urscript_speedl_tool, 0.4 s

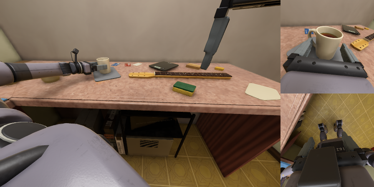R 163 45 143, 0 100 0, 77 0 -63, 94. L -269 191 642, 64 13 76, 77 0 -64, 94. Camera 520, 0 55 84, 100 0 0

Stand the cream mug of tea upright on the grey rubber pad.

speedl(in_tool([0.000, 0.000, 0.000, 0.00, 0.00, 0.00]), a=5) # right
rq_move(0) # right
speedl(in_tool([0.005, -0.001, -0.186, 0.00, 0.00, 0.00]), a=5) # left
rq_move(0) # left
